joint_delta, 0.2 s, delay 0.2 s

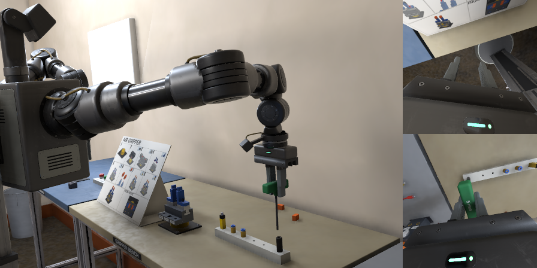R joints 135 76 -139 97 -84 10 -59, 404 -597 190, 0 1 -100, 24 97 1, 21. L joints 120 27 -110 139 -66 13 155, 370 183 227, 0 0 -100, -71 -70 0, 44. Torso joints 765. Base. Camera -523 -1139 500, 76 64 -14, 64 -77 -7

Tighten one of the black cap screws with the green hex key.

R584410470650516573507479 L500501500499500500499500 B500500500
